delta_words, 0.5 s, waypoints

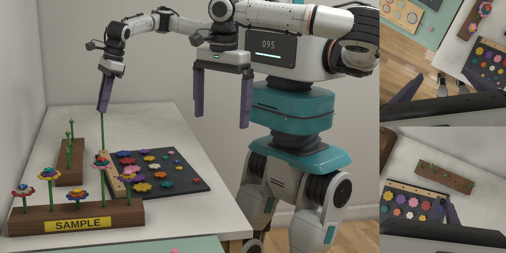R -290 412 1490, -23 97 -11, -43 0 90, 17. L 79 321 1085, 0 100 0, -75 0 66, 128. Camera 602, 0 30 95, 100 -1 0

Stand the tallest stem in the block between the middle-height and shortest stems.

R left 77 up 38 away 11 close 7 L right 0
